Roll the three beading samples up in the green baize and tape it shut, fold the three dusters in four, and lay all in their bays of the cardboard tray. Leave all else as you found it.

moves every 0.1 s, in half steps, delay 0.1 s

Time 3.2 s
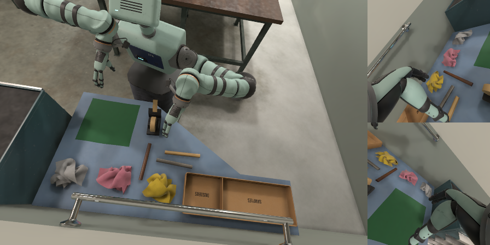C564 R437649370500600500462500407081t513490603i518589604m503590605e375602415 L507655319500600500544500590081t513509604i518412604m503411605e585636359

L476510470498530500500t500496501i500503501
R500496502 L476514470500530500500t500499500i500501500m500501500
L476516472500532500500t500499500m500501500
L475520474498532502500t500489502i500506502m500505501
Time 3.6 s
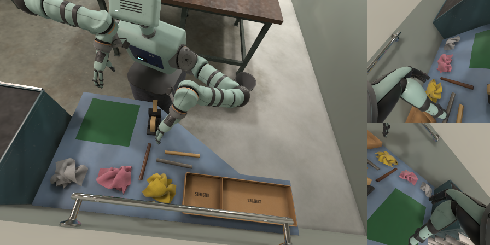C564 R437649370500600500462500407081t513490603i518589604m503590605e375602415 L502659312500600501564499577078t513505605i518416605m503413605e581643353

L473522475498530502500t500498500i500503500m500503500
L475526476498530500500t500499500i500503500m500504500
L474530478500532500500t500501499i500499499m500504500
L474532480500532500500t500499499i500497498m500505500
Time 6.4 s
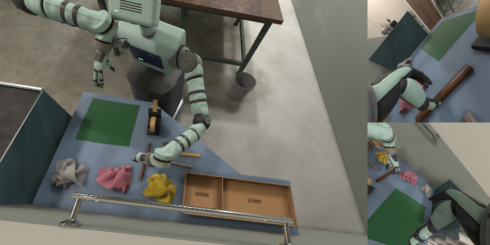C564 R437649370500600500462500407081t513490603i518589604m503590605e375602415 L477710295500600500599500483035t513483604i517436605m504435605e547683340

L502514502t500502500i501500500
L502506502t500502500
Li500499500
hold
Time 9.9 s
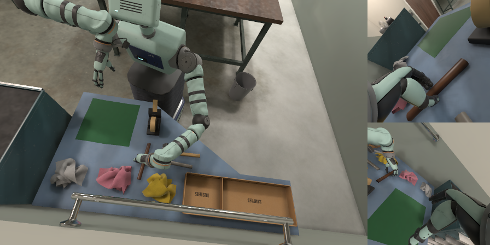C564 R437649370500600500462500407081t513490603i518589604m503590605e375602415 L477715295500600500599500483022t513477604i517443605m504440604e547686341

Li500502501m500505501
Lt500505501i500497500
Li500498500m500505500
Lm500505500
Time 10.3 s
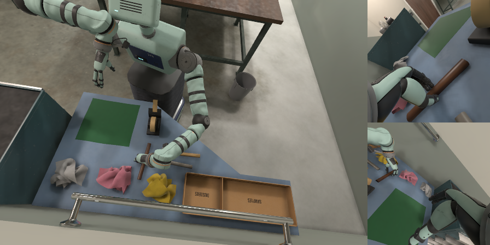C564 R437649370500600500462500407081t513490603i518589604m503590605e375602415 L477715295500600500599500483019t513476605i517445605m504445605e547686341

Lt500494499i500505499m500501499
Lt500498500i500503500m500502500
Lt499500500i500505500
Lt500502500i500504500m499500500
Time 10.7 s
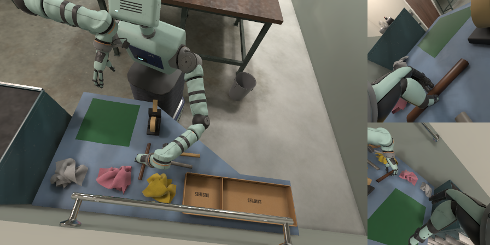C564 R437649370500600500462500407081t513490603i518589604m503590605e375602415 L477715295500600500599500483016t513476604i518447605m504447605e547686341

Lt500495499i500502499m500501499
Lt501488497i500504498m500503498
Lt502484495i500506497m500505498
Lt501492498i500503499m500503499
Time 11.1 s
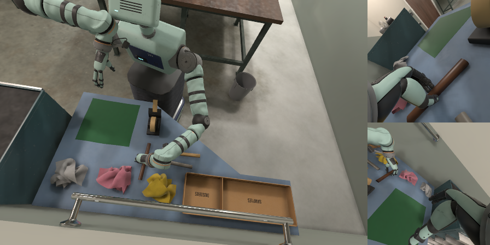C564 R437649370500600500462500407081t513490603i518589604m503590605e375602415 L477715295500600500599500483014t513475604i518449605m503448605e547686341

Lt500497500i500501500m500502500
Lt500498500
hold
Lt500496499i500503499m500503499
hold
hold
L500496502
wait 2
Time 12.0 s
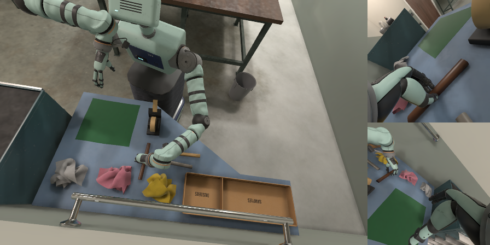C564 R437649370500600500462500407081t513490603i518589604m503590605e375602415 L477715295500600500599500483011t513473604i518449604m503449605e547686341

hold
Lt500497499i500501500m500501499
Lt500499500i500501500m500501500
Lt500501500i500499500m500499500
Lt500502500i500498500m500498500
Lt500502500i500497500m500497500
Lt500502500
Li500499500
Li500499500m500497500
L502498502t500501500i500498500
L502502502t500502500
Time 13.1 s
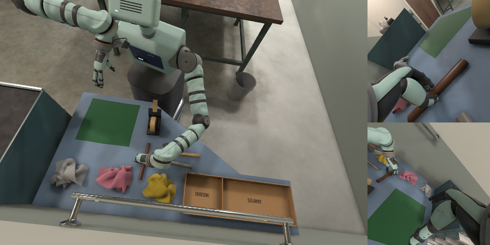C564 R437649370500600500462500407081t513490603i518589604m503590605e375602415 L477715295500600500599500483018t513476604i518446605m503445605e547686341

L502502502
L500502502
L500502502i500499500
L499500504i500499500
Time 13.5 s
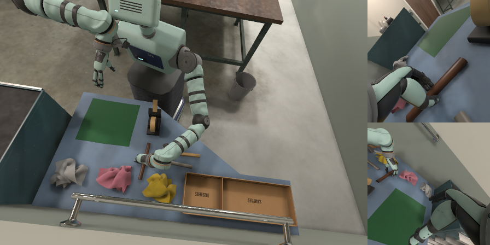C564 R437649370500600500462500407081t513490603i518589604m503590605e375602415 L477716295500600500599500483021t513478604i518444605m503444605e547687342

Li500499501
Lt500497501i500502501m500504501
Li500503500m500504500
Lt500496500i500505500m500505500
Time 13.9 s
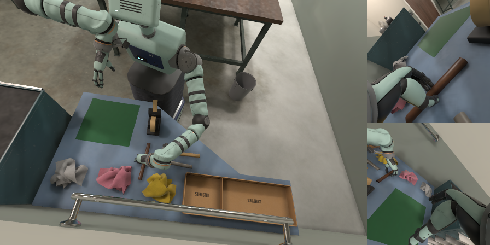C564 R437649370500600500462500407081t513490603i518589604m503590605e375602415 L477716295500600500599500483020t513477605i518444605m503445606e547687342

Lt500494500i500505500m500504500
Lt500497499i499500500m500501500
Lt501491498i499503499m501502499
Lt501485495i499507497m501504498
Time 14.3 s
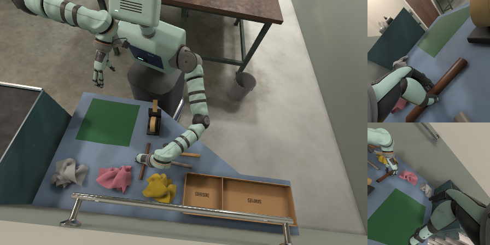C564 R437649370500600500462500407081t513490603i518589604m503590605e375602415 L477716295500600500599500483016t513476605i518447605m503448606e547687342

Lt502482494i500509496m500505497
Li500509497
Lm500506498
Lt501484495
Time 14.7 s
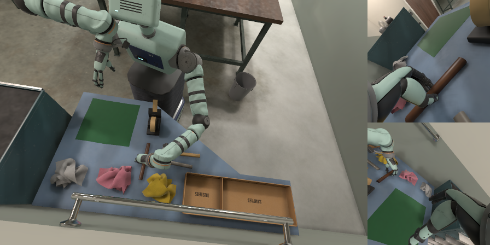C564 R437649370500600500462500407081t513490603i518589604m503590605e375602415 L477716295500600500599500483014t513474604i518448605m503448605e547687342

Li500510497
hold
hold
L500472502
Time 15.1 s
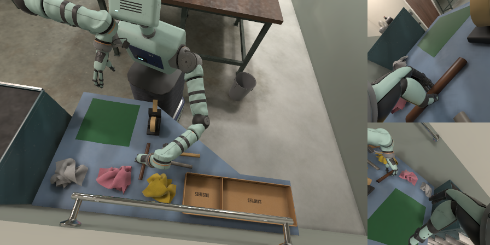C564 R437649370500600500462500407081t513490603i518589604m503590605e375602415 L477716295500600500599500483013t513474604i518448605m503448605e547687342

L500444502
L500424502
L499420504500496500500
L495434503500484498500
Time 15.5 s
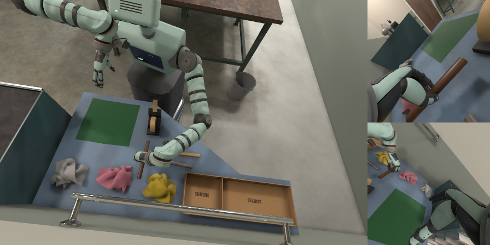C564 R437649370500600500462500407081t513490603i518589604m503590605e375602415 L477704295500600500599500484013t513474604i518448605m503448605e548681339

L489454502502474500500
L486464499500468500500
L484468498500466500500
L480472500500468502500
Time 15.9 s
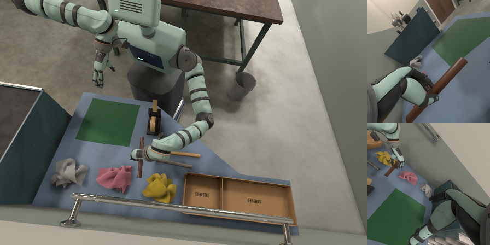C564 R437649370500600500462500407081t513490603i518589604m503590605e375602415 L475694295501600500600499504013t513474604i518448605m503448605e550676338

L475474501500468502500
L475476501500468500500
L476480499500468500500
L476482499500466500500
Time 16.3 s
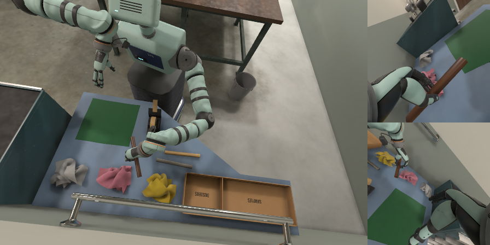C564 R437649370500600500462500407081t513490603i518589604m503590605e375602415 L470689294500600500596500529013t513474604i518448605m503448605e549673337

L479482501500466500500
L485484503498468500500
L489486502498468500500
L491484502500468502500e486496497
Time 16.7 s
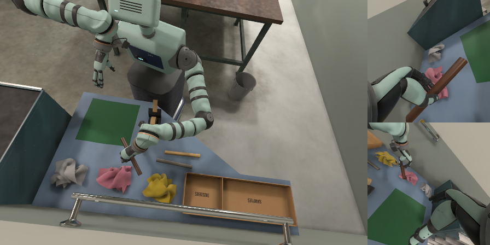C564 R437649370500600500462500407081t513490603i518589604m503590605e375602415 L466686294501600500585499553013t513474604i518448605m503448605e547669335

L493486505500468502500
L493488505500466500500
L493488503500466500500
L495488503498468500500
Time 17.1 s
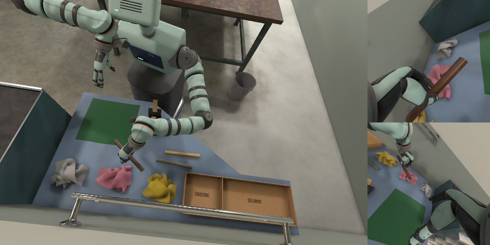C564 R437649370500600500462500407081t513490603i518589604m503590605e375602415 L464684294500600501568500573013t513474604i518448605m503448605e545667335

L497488505498468500500
L497490505500468500500m500507497
L497492505500468500500
L499494504500474500500
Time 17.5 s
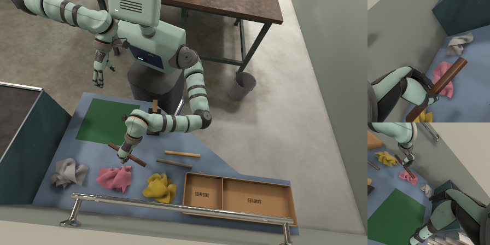C564 R437649370500600500462500407081t513490603i518589604m503590605e375602415 L463683294500600500548500588013t513474604i518448605m503448605e543664334

L499494504500484500500
L501496504500492500500
hold
hold
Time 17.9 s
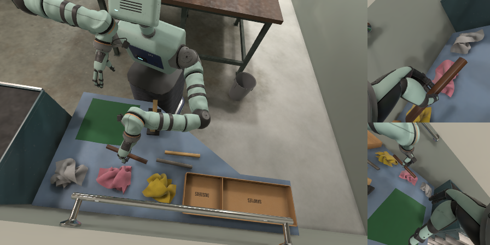C564 R437649370500600500462500407081t513490603i518589604m503590605e375602415 L463682295500600500538500593013t513474604i518448605m503448605e541662333

L500496502
hold
B495494506
B487483517
B479472529
B473463537
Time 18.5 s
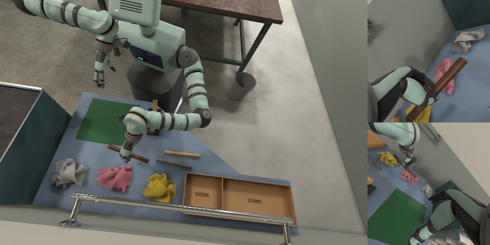C564 R438649371500600501464501407081t513490603i518589604m503590605e374602416 L465683297500600501536499593013t513474604i518448605m503448605e542662338

B468457543
B466455546
B467455546
B470459542
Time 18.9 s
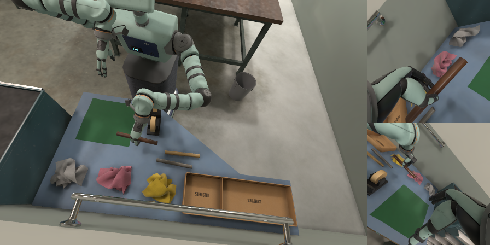C564 R436649386500600500477500403081t513490603i518589604m503590605e368602421 L473682316500600500524500597013t513474604i518448605m503448605e545662365

B475467534
B482476524
B490487513
hold
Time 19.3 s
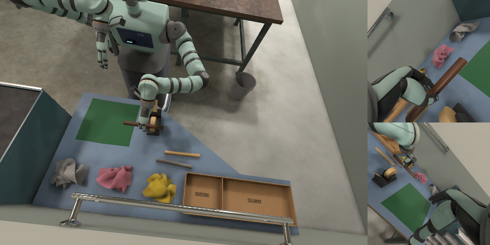C564 R434649397500600500487500401081t513490603i518589604m503590605e363602424 L478682331500600500513500599013t513474604i518448605m503448605e544662388

hold
hold
hold
hold
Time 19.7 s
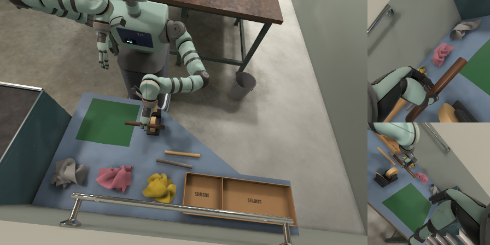C564 R435649397500600501488501401081t513490603i518589604m503590605e362602424 L479683331500600500512500599013t513474604i518448605m503448605e544662389

hold
hold
hold
hold
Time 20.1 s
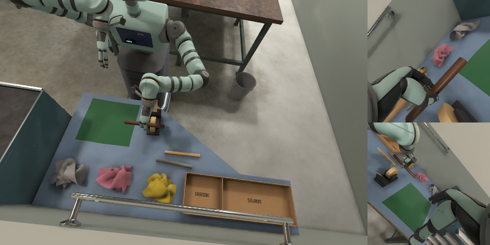C564 R434649397500600500488500401081t513490603i518589604m503590605e362602424 L479682332500600500512500599013t513474604i518448605m503448605e544662389

hold
hold
R503502507503500495500
R510508510509502488500e493510494
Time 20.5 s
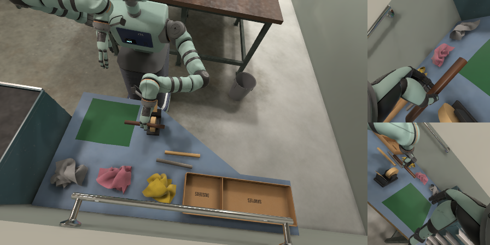C564 R434649397500600500488500401081t513490603i518589604m503590605e362602424 L479682332500600500512500599013t513474604i518448605m503448605e544662389

R517512516515504481500e491512496
R525514524523504472500e487520493
R532516532529508463500e481526492
R538512539537512455500e477528493
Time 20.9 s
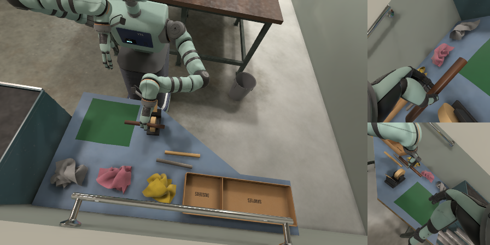C564 R439652401515598511487513402081t513490603i518589604m503590605e361605423 L479683332500600500512500599013t513474604i518448605m503448605e544662389

R546504549547518447500e475532492
R551492554557526439500e473540492
R555476555568532433500e470542495
R554456551581538430500e466548496
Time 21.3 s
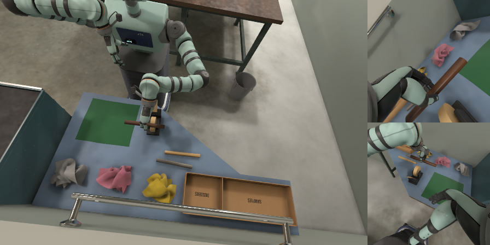C564 R450653412554576537486551415081t513490603i518589604m503590605e356611422 L479682332500600500512500599013t513474604i518448605m503448605e544662389

R551434540594546429500e466552496
R540414521606554427500e465552502
R526398494619560428500e461552508
R507394461629562428500e461558510
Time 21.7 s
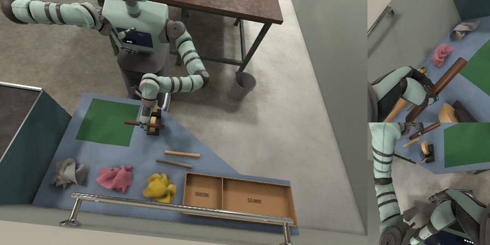C564 R463637420592506538506596471081t513490603i518589604m503590605e349620422 L479682332500600500512500599013t513474604i518448605m503448605e544662389

R483402429638562430500e463560510
R459422401647560430500e464558515
R437452379649560429500
R417488369649560431500
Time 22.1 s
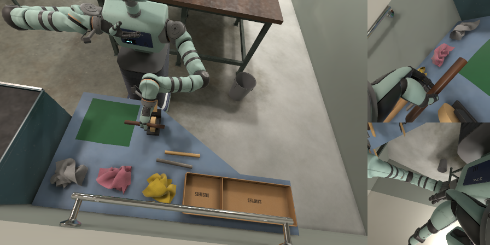C564 R460615403580452464560563549081t513490603i518589604m503590605e341630426 L479682332500600500512500599013t513474604i518448605m503448605e544662389

R401528373645560430500
R390564387641562429500
R385594409632564431500
R385612437623566437500
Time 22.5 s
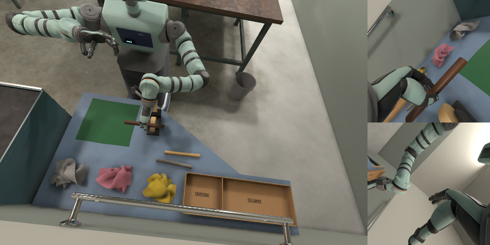C564 R437622373531503405589466528081t513490603i518589604m503590605e334640432 L479682332500600500512500599013t513474604i518448605m503448605e544662389

R389622467611568443500e481520531
R397624495599570450500e484524525
R405618520589568460500e487520524
R414608536578564470500e489514522
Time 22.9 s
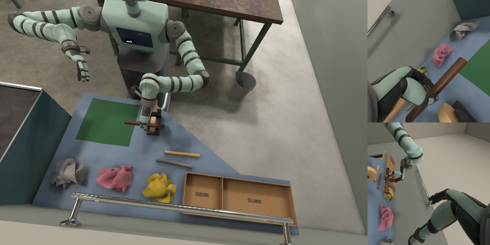C564 R411651365505571430558441443081t513490603i518589604m503590605e329645439 L479682332500600500512500599013t513474604i518448605m503448605e544662389

R426592545568558478500e492514517
R438574550559552484500e493510515
R448558550547546492500e496506509
R457546548538538496500e496506509 Lt500485495
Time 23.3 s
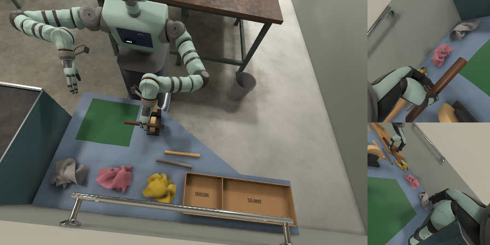C564 R394673375501597475514475404081t513490603i518589604m503590605e326647445 L479682332500600500512500599013t513474604i518448605m503448605e544662389

R467532540529530498500e497510505
R477520530521520499500e499504504
R487512520514512501500e501506496
R494502509506506501500
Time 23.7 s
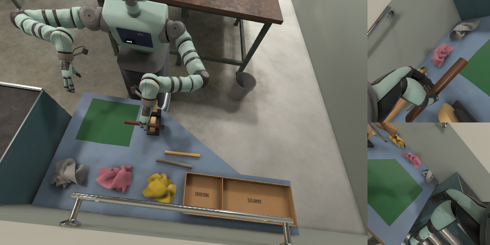C564 R387682384501600497491497400081t513490603i518589604m503590605e325648448 L479682332500600500512500599013t512474604i518448605m503448605e544662389

R499498504502502500500
hold
hold
hold
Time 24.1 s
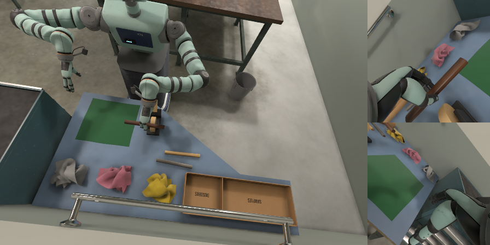C564 R386683386500600500488500401081t513490603i518589604m503590605e325648448 L479682332500600500512500599013t512474604i518448605m503448605e544662389

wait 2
R502494502
hold
Lm501508496
hold
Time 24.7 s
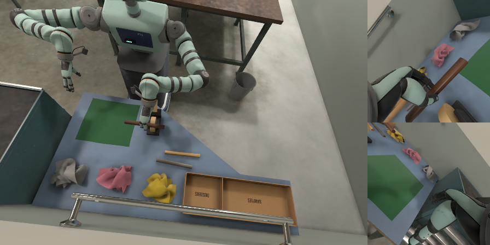C564 R386682386500600500488500401081t513490603i518589604m503590605e325648448 L479682332500600500512500599013t512474604i518448605m503448605e544662389

hold
hold
Le506470499
Le516442503
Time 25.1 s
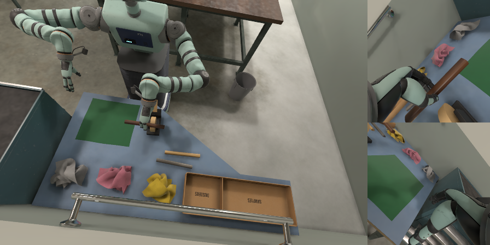C564 R386682386500600500488500401081t513490603i518589604m503590605e325648448 L478683332500600500512500599013t512475604i518449605m504449605e544662389

Le513438505
Le507440504
Le505442505
Le497448503
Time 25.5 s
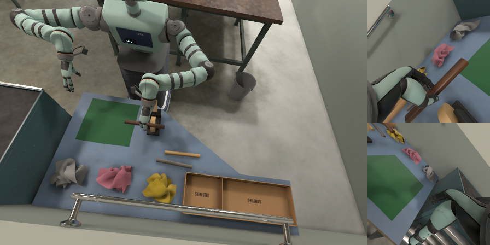C564 R386682386500600500488500401081t513490603i518589604m503590605e325648448 L479683332500600500512500599013t512475604i518449605m504449605e547648390

Lt502484495m500507497
hold
R502496502
hold
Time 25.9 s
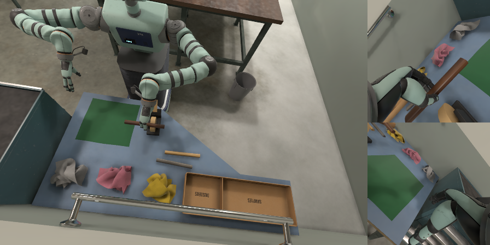C564 R386682386500600500488500401081t513490603i518589604m503590605e325648448 L479682332500600500512500599013t513475604i518449605m503449605e548641391

hold
L478498507
L452498514
L430500521
L416504528500502500500
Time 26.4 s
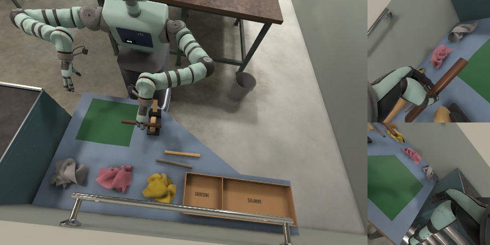C564 R386682386500600500488500401081t513490603i518589604m503590605e325648448 L473683333500600500512500599013t513475604i518449605m503449605e544641389

L413508532
L418512535
L422514538
L427522543
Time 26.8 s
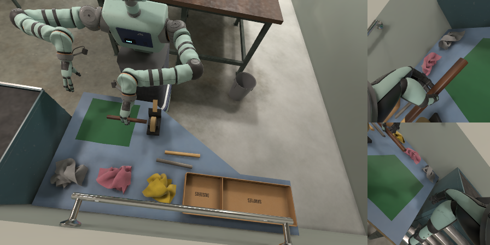C564 R386682386500600500488500401081t513490603i518589604m503590605e325648448 L454685339500600500513500599013t513475604i518449605m503449605e530641384

L428532549
L431544554
L436552555
L445556553
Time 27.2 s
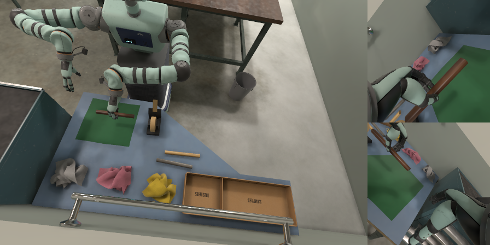C564 R386682386500600500488500401081t513490603i518589604m503590605e325648448 L438693350500600500513500599013t513475604i518449605m503449605e516644382

L459556546e455526500
L473552537
L484548525
L492544517
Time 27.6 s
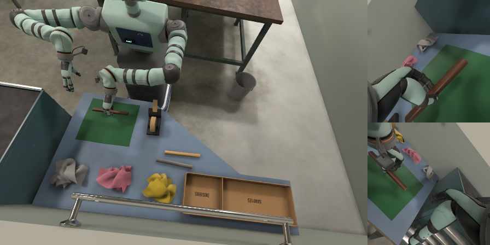C564 R386682386500600500488500401081t513490603i518589604m503590605e325648448 L428706360500600500513500599013t513475604i518449605m503449605e505649382

L498534510
L501522504
L502510502
L502502500
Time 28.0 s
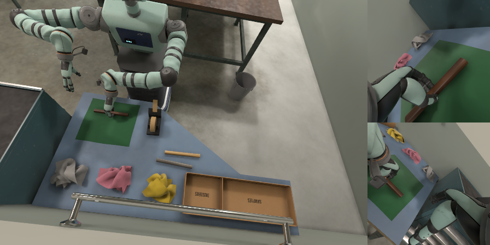C564 R386682386500600500488500401081t513490603i518589604m503590605e325648448 L426715362500600500513500599013t513475604i518449605m503449605e503655382

hold
hold
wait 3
L504496501
hold
